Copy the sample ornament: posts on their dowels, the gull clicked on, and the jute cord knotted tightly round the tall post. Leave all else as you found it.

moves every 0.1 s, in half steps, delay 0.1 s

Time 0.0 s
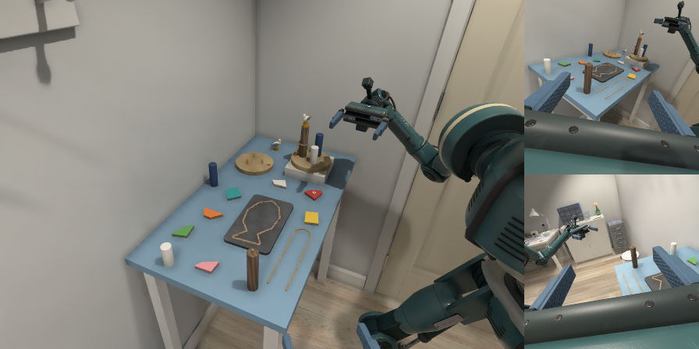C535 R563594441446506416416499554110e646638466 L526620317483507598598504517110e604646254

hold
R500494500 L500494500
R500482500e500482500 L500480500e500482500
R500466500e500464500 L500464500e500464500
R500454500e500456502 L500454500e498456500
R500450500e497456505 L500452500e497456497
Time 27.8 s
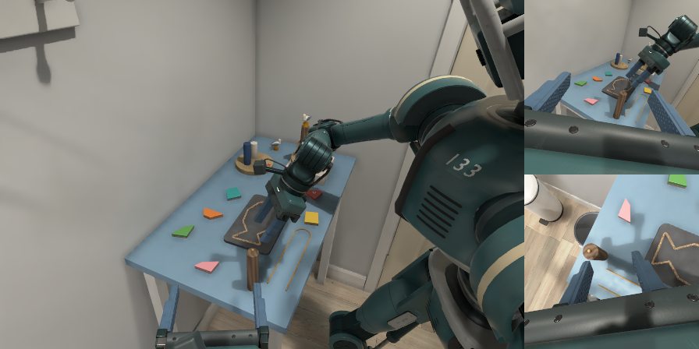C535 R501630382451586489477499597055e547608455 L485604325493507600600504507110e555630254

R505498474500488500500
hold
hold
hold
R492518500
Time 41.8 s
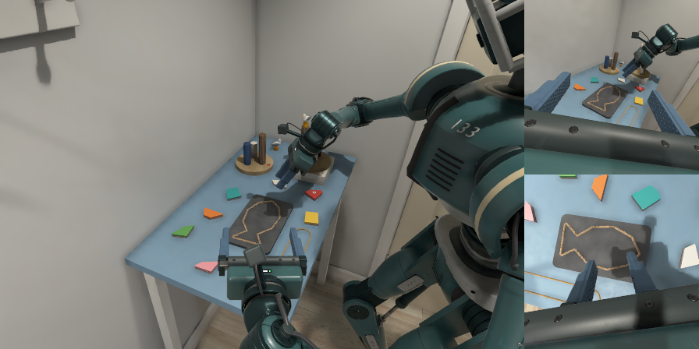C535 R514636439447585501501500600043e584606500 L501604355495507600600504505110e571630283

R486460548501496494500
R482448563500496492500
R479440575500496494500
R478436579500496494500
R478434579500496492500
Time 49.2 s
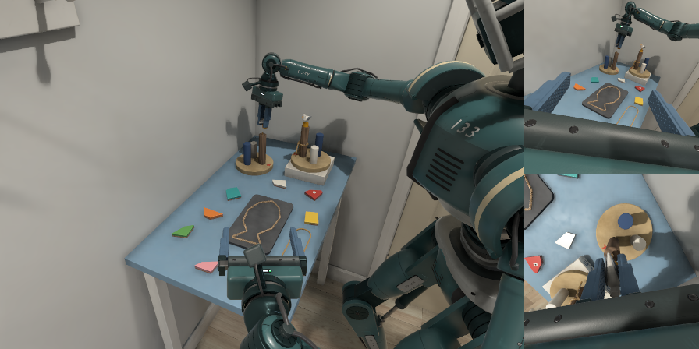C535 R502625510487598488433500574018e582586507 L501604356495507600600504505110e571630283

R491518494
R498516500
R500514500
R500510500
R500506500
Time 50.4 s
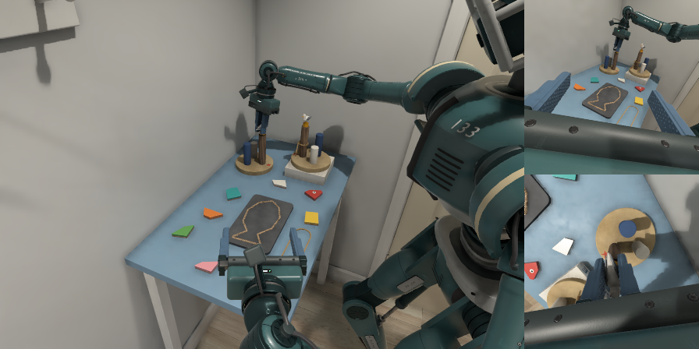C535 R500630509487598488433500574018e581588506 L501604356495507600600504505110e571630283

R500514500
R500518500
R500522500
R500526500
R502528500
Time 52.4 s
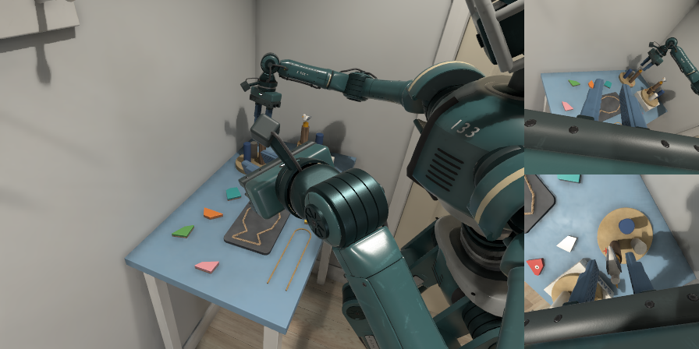C535 R501624509487598488433500574039e581586507 L499567355461530587584473547024e555600266

R465454458492494506486 L531490555491474477500
R462486432487492509500 L536500563492474475500
R471512412485490511500 L539504566494474476500
R493530407485490511500 L541506564493476478500
R510538405484490513500e530542504 L540510560491476477500
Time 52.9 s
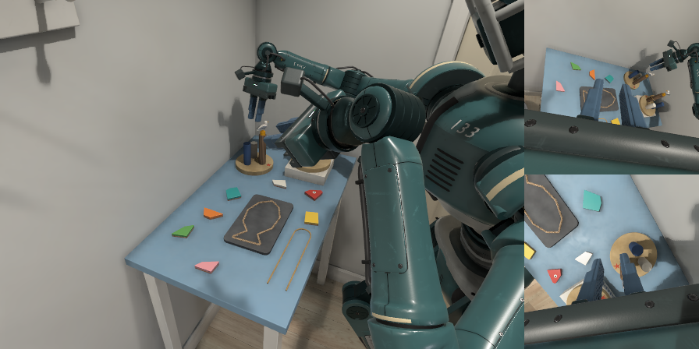C535 R495613498482596480429501571024e576585504 L507562369450547573563462568024e538587276

R520542406484490513500 L533522550491474477500
R522542406485490511500 L524538537491474477500
R519542408485490511500 L514558518491476477500
R522542406485490511500 L507574506491476477500
R525542409485490511500 L504584499489476477500e498508510
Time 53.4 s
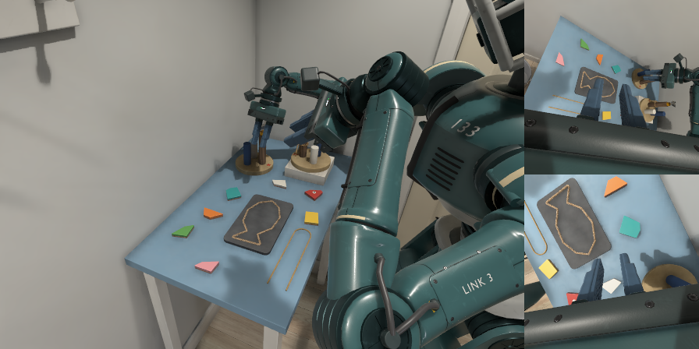C535 R499625469474589464422503563024e585595505 L515571382447565554533458584024e526579294

R529542410485490511500 L503586495489476477500e500508498
R531542413485490511500 L501584494491476479500e501512502
R534542414485490511500 L501586494491476477500e501508502
R538544415485490511500 L501586494491474477500e500512506
R542544416485490511500 L503584495491474479500e499524510
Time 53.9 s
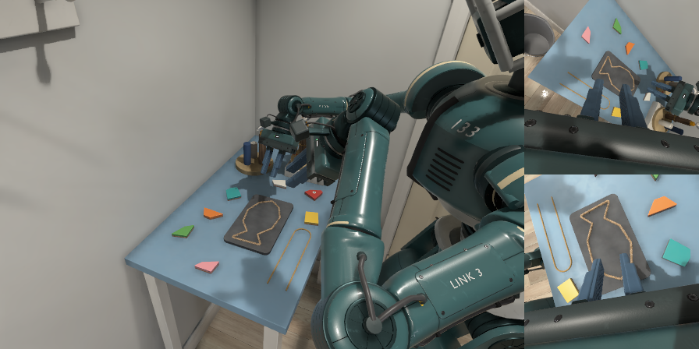C535 R506635447470581451417503556024e592604504 L516592382451579537506461592024e526582296

R544544418485490511500 L505584495489476477500e500526516
R543544420485490511500 L503584495489476477500e499514510
R542542424485490511500 L503584495491476477500e501516511
R538538431487492509500 L505584495491476477500e503530511
R528528447492494508500 L505584495491476477500
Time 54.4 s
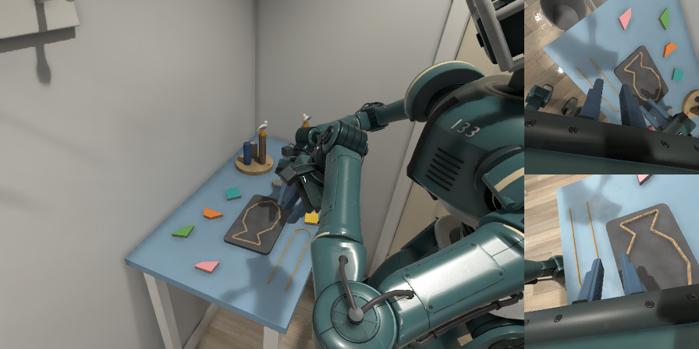C535 R518647424467570437412501547024e600612501 L517616380463591518476472593024e526587298

R519518466495496505500 L505584495491476479500
R510508484 L505584495491476479500
R503502495498498500500 L505582497491476479500
L505576497491476479500
R500500502500500500500 L505568497492478482500
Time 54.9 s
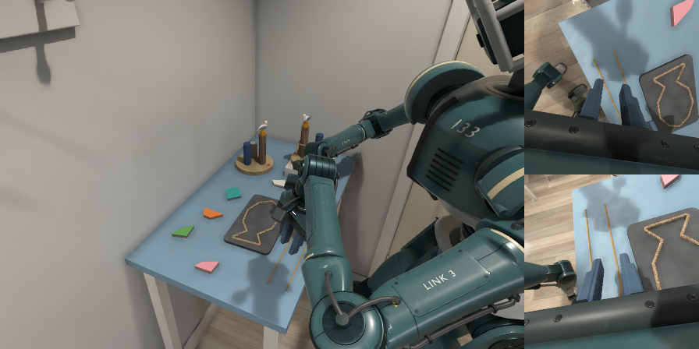C535 R524653414467564431410500543024e602616499 L519642379483598502448489585024e528598303

L505552497493484486500
L502534499496490491500
L502516500
L500506500
L500500500500500500500
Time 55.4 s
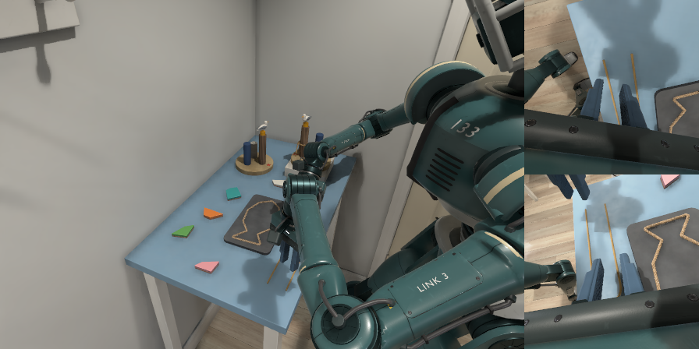C535 R524653414467564431410500543024e602616499 L520654378495600495437500577024e530604306

hold
R498502500500500500497 L500500502
R497514495 L506512510500500502500
R496528493500500500495 L512524518497500505497
R496540491500498500500 L516534527494498507500
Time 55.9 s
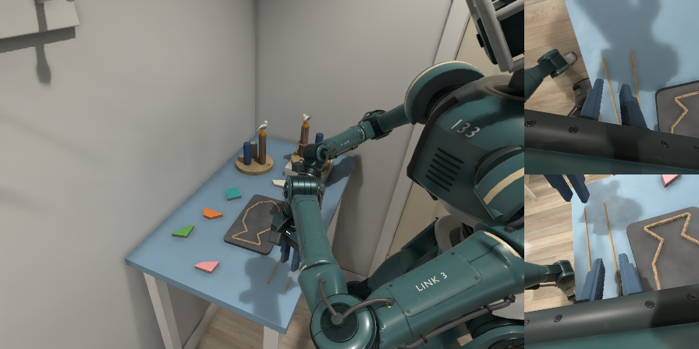C535 R524655414467564431410500543019e602617498 L521656380494600495437500577024e530605307

R496544491 L517540529494498507500
R497542495 L513542520
R499536498 L508540510498500501500
R500528500 L501532502
R500518500 L500520500
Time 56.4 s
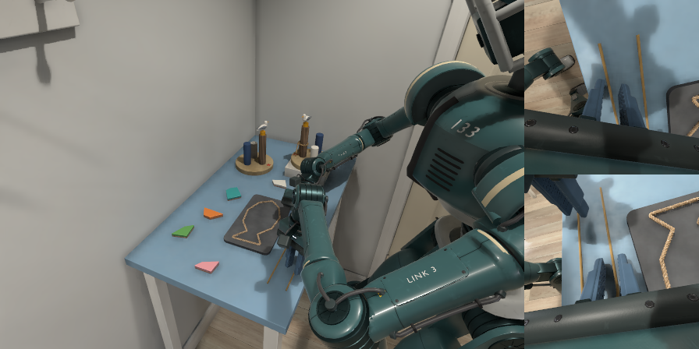C535 R523665412467564431409500543019e601621494 L524666385490599491436501577021e531610314

R500508500 L500510500
hold
hold
hold
R500508500500500498494 L500502500500500500494
R500508500500500498481 L500502500500500500479
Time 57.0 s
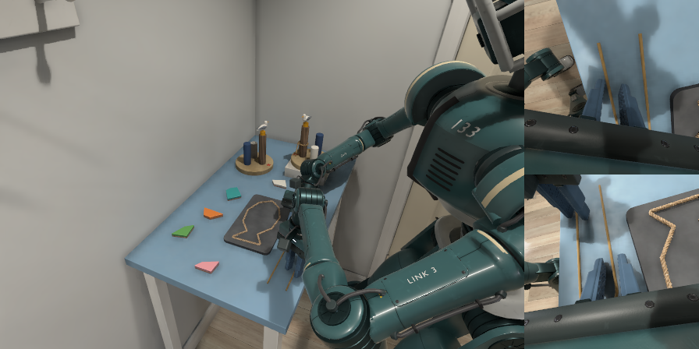C535 R523666412467564430410500543019e602622494 L524669385490599491436501577021e532611315

hold
L498502500
hold
hold
hold
R500508498502498499500 L496498499500504502500
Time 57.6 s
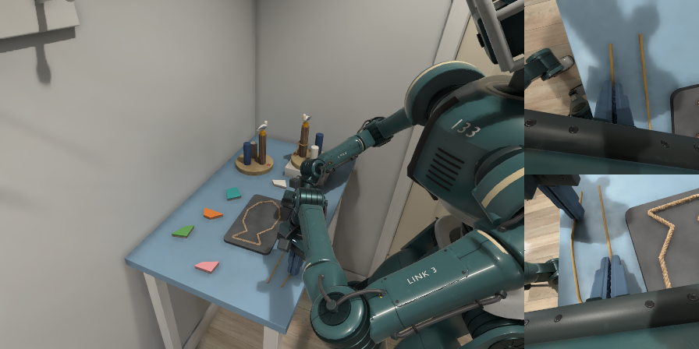C535 R522666412467563430410500543002e602622494 L524669385490599491436501577003e532611314

R500506498 L493494496499512504500
R499504498500496498500 L486488497499522504500
R497504497500492498500 L484482498497528505500
R495502497500492500500 L482482497496532507500
R495500497500494500500 L480484497496536507500
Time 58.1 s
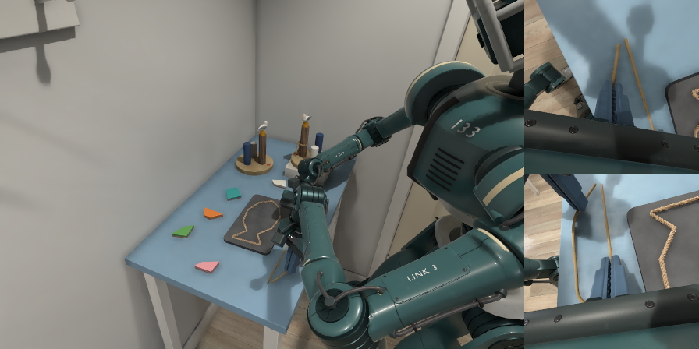C535 R522666412470564429408500539002e600622494 L521666384484598491451500587003e531608314

R495500497500494500500 L480486499497536505500
R495500497500494500500 L479488501499536504500
R496498499500496500500 L478494505500536502500e490476491
R496498499500496500500 L476496506499536504500
R496500501500496500500 L473498508501536504500
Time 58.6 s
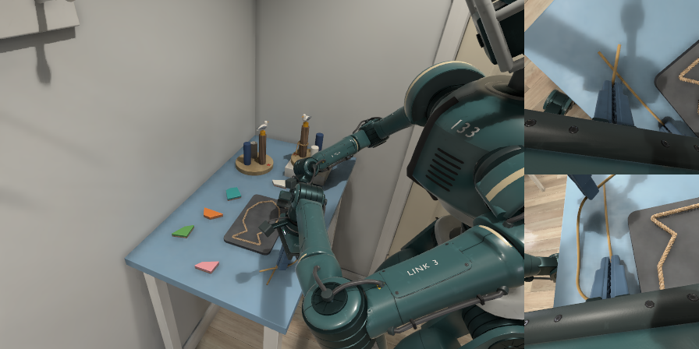C535 R521666412474564428406500534002e598622493 L515663385477597496483500599003e528602311

R498500500500496500500 L473498510501536502500
R498498500500496500500 L473498510500536502500
R498498500500496500500 L474498512500536502500
R498500500 L476500512501536502500
R498500500500498500500 L478500513501536502500
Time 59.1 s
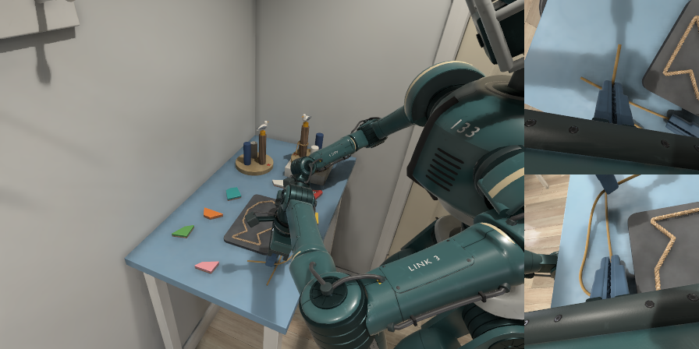C535 R520666412476564427405500531002e596622493 L508663387475597503515500599003e526598310

R498500500500496500500 L481498512500534500500
R496500499 L485498511500536500500
R496500499500498500500 L489500510502536500500
R498500500500496500500 L490502508502536500500
R498500500500496500500 L490502508500536500500
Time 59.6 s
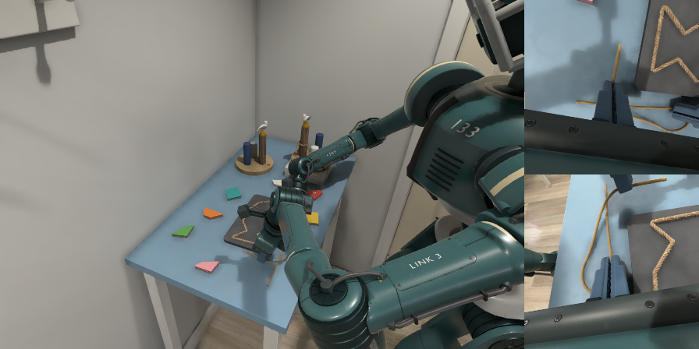C535 R520666411478564426404500529002e595622492 L504663390477596513548500588003e525596309

R498500500500498500500 L492500508500536500500
R498500500500498500500 L494502507500536500500
R498500500500496500500 L494504507500536500500
R498500500500496500500 L494504507500536500500
R498500500 L496502507500536500500e495488503
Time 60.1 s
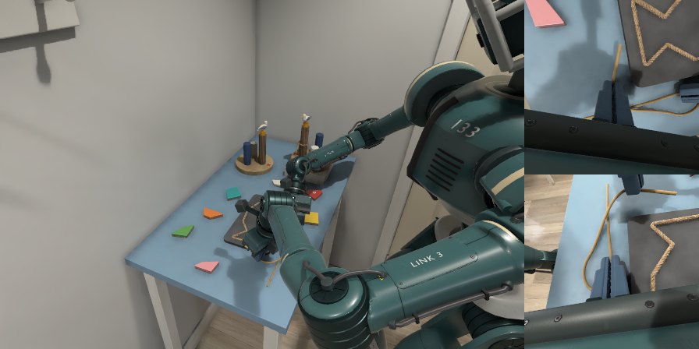C535 R519666411481564426403500525002e594622491 L501663392483597520575500566003e525594309

R498500500500498500500 L499502506500536500500
R496500499500496500500 L500502506500536500500
L500504506500536500500
R498500501500498500500 L500506508500536500500
R500500502500498500500 L502506509500536500500
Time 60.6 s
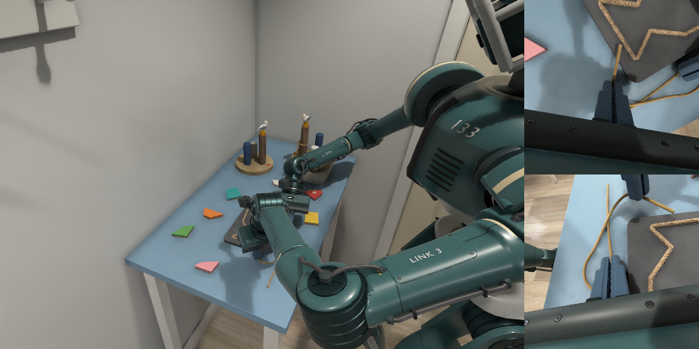C535 R518666411483564425403500523002e592623491 L501664394491597525594500533003e524592309

R500500500500498500500 L502508509500536500500
R500500500500498500500 L502508509500538500500
R498500500500498500500 L502508509500538500500
R498498500500498500500 L502508507500536500500
R498498500500498500500 L503508505500536500500
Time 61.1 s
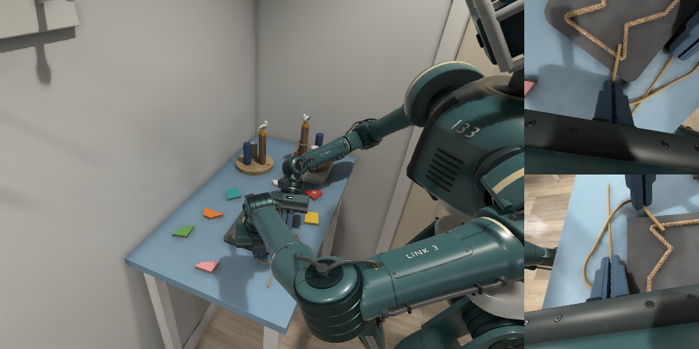C535 R518666411484564425402500521002e592623490 L501666396499597526600500502003e524593312

R498494500500496500500 L503506503500536500500
R496490499500494500500 L504506501500536500500
R490478499500492500500 L509504498500536500500
R482468499500492500500 L516504496502534500500
R464474503500492500500 L529502491507528498500
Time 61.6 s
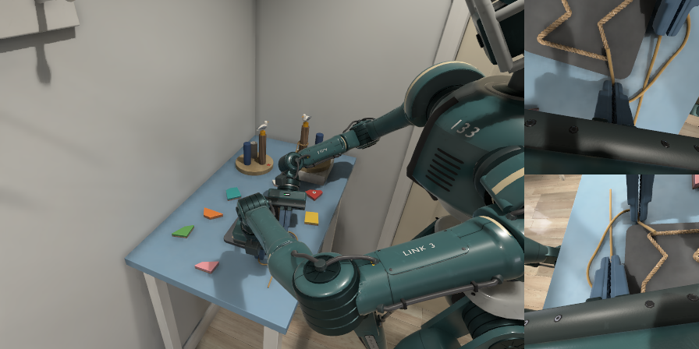C535 R516662411488564424401500515002e589622490 L503668397509596525594500465003e524594315

R450490508500494500500 L540502488512522493500
R460498504498494500500 L529502491521512489500
R480500497498494500500 L509498496529504485500
R490502491500494500500 L501496496532502481500
R492504492500494502500 L501496496534502482500
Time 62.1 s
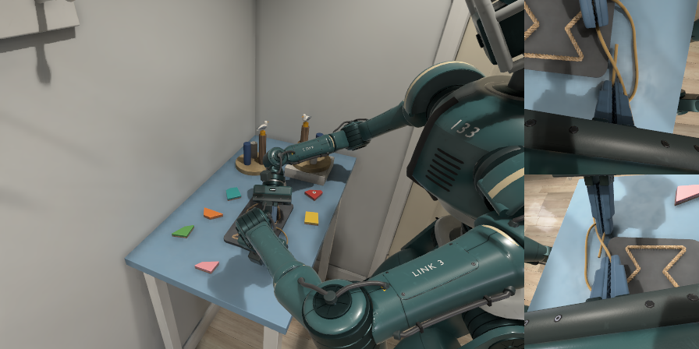C535 R508659411493563423400500509002e580621486 L509668395520590538588500452003e527598307

R492504492498492501500 L500498498531502483500
R492504490498492500500 L500496498531502483500
R489506485498488500500 L500496498531504483500
R487508484498486500500 L501496496531506483500
R488508482498484500500 L501494496532506481500
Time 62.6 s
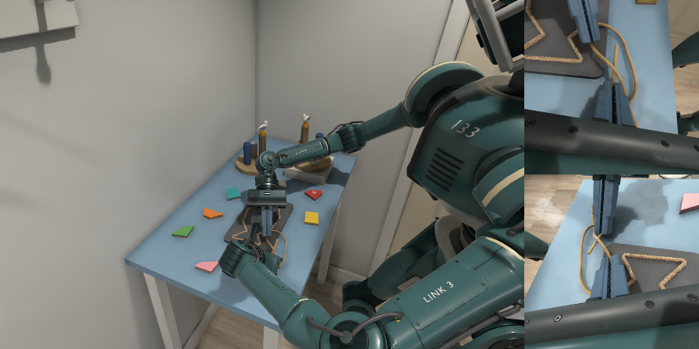C535 R505661408500562422400500499002e575621481 L509667394537568564586500450003e533607301

R490510483500480500500 L500492498530506481500
R490508483500476500500 L500492498527508482500
R489506485500476500500 L500492498527508484500
R493506488500480500500 L502494499520506487500
R492506490500486502500 L500496498513504491500
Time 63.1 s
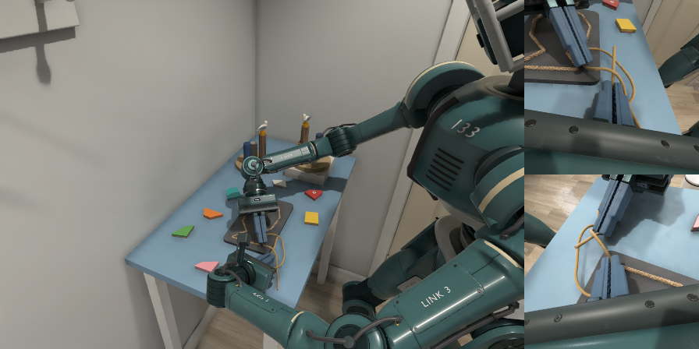C535 R503662404517561423402500479002e565620472 L510664393551542576583500444003e536615306

L500498500
hold
hold
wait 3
L496502499
hold
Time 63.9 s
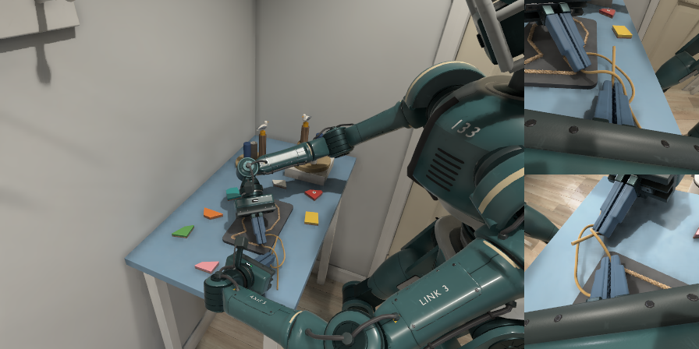C535 R502663403521561424403500474002e562619469 L510664393553538576582500443003e537616308

hold
hold
R500500500500500500500
hold
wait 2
R498502500500500500518 L500500498
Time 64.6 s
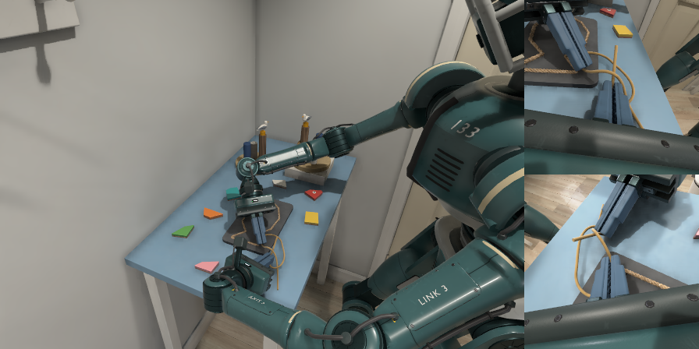C535 R502662403521561424404500474002e562619469 L509664393553538576582500443003e536616309

hold
hold
hold
L500500500500502500500
hold
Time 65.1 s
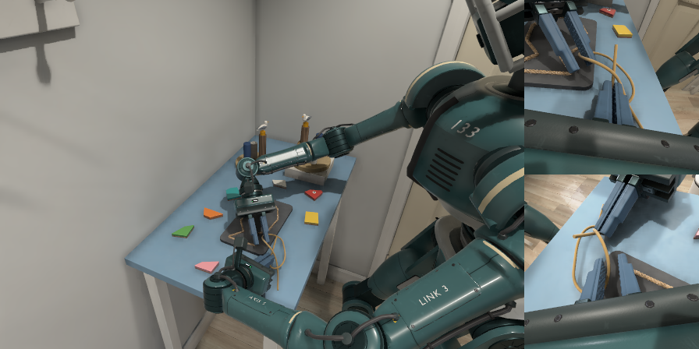C535 R502662403521561424404500473019e561618469 L510664393553538576582500443003e536616308

R500498502500504500500
R500490502502508500500
R503480505502514500500
R512468511500524500500
R518462517500532500500
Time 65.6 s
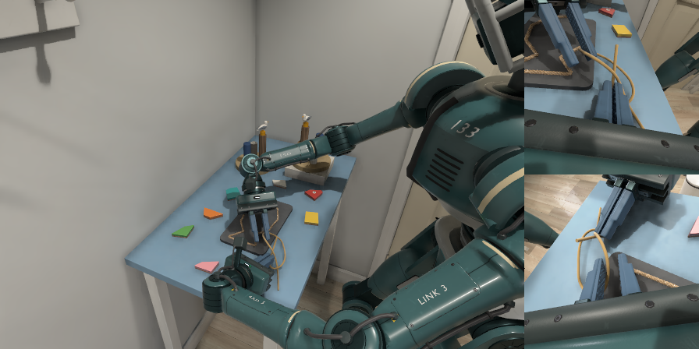C535 R503659404514562423402500482020e564619472 L509664393553538576582500442003e536616309

R523464516502536500500
R526472513502536500500
R528478511502536500500
R529482509502536500500
R529488507502534499500
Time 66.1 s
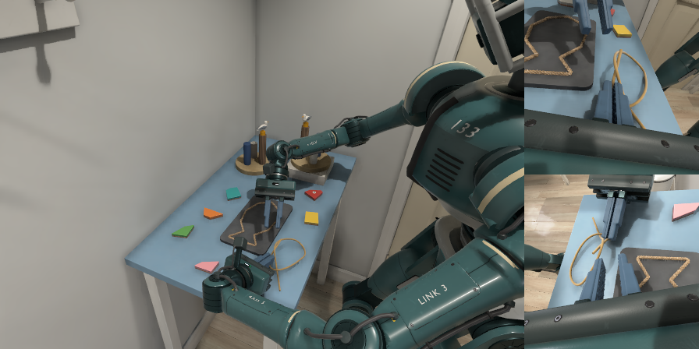C535 R509652408490563423401500513020e580619488 L509664393553538576582500442003e536616309

R526492505502530499500
R520496501500520500500
R513500499500512500500
hold
hold
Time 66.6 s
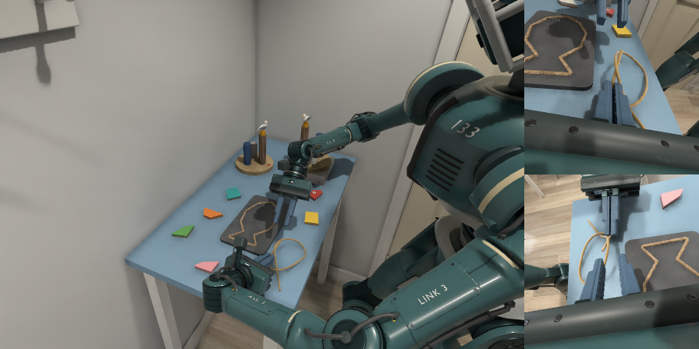C535 R515649409472564429407500536020e590618494 L510664393553538576582500442003e536616309

hold
R501502496500506500500
R502502492498512501500
R503504486496520501500
R504506483495528503497
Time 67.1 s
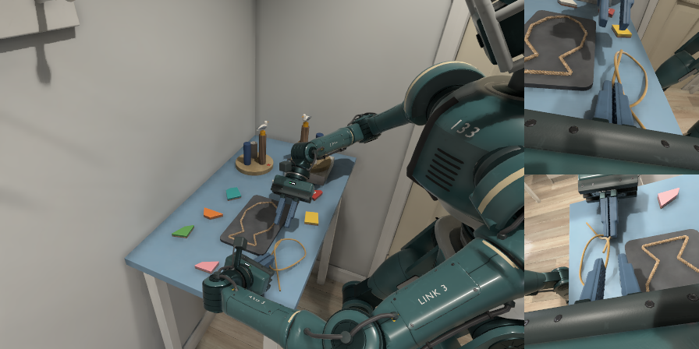C535 R515650408469564429409500540020e591618494 L509664393553538576582500442003e536616309

R505506479495530503500
R504506478495530503500
R501508480497526503500
R498508483497520503500
R492510483498512501500
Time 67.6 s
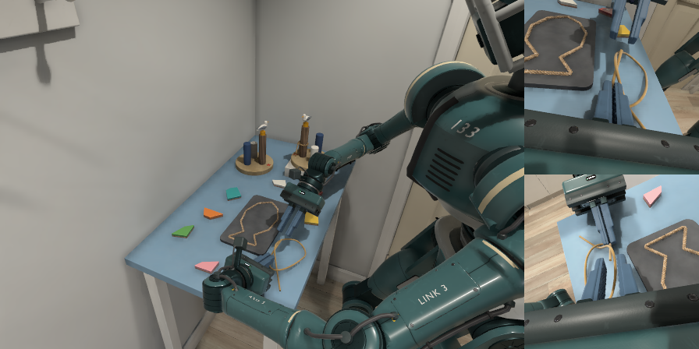C535 R516652402448559438424500564017e598626489 L509664393553538576582500442003e536616309

R489514485
R489516487
R490512489
R494506492
hold
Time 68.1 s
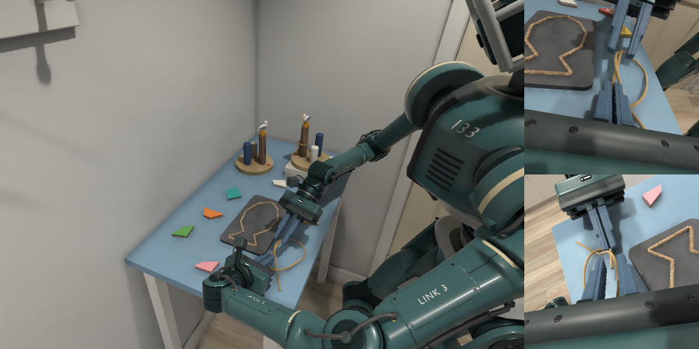C535 R513655399446559440426501567017e598630484 L509664393553538576582500442003e536616309

hold
R500500502500500500483
hold
R500500500
hold
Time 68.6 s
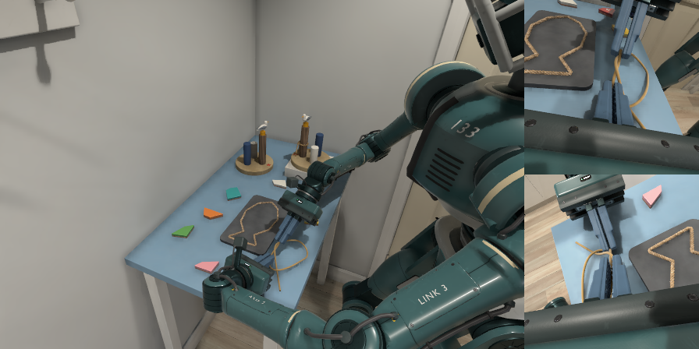C535 R513655399446559440426501567003e597631483 L509664393553538576582500442003e536616309

hold
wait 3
L500500500500500500512
hold
hold
hold
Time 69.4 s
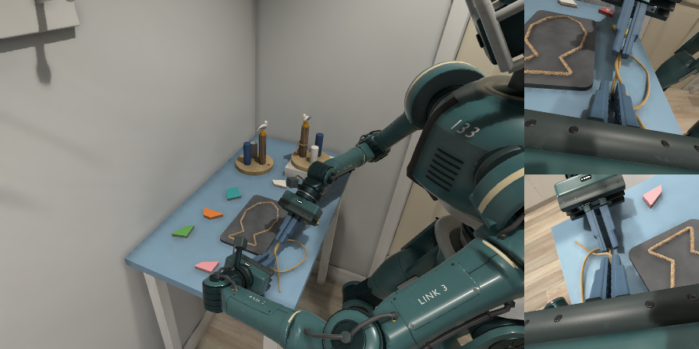C535 R513655399446559440426501567003e597631483 L510664393553538576582500442014e536616309

hold
hold
L496498493500498500503
L487490480
L487488472494492500500
L495494470487482503500
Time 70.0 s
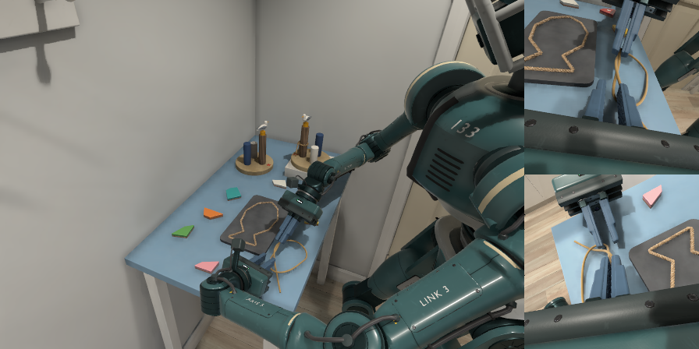C535 R513655399446559440426501567003e597631483 L508663391553538576582500443018e536615308

L507498473482474506500
L509498473480472505500
L509496473480472505503
L509498471480472505500
L509498471480470505500
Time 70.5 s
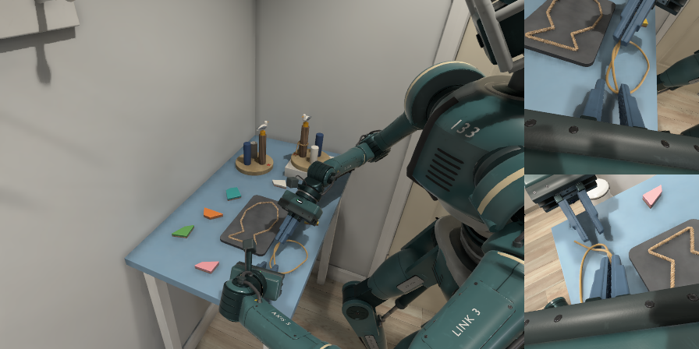C535 R513655399446559440426501567003e597631483 L509662383530554578594496466021e542611288

L507496471480470505500
L507496471481472503500
L510498469481472503500
L510498469480472505503
L509496471482474506500
